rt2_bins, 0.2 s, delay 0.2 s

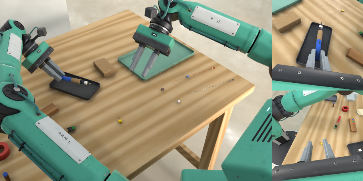R 461 262 180, -64 43 -64, 46 88 14, 30. L 586 547 45, -19 -69 -70, -96 26 0, 13. Camera -198 248 706, 73 2 -68, 3 -100 0

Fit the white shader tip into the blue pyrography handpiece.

0 128 128 128 128 128 128 186 128 128 126 128 128 128 255
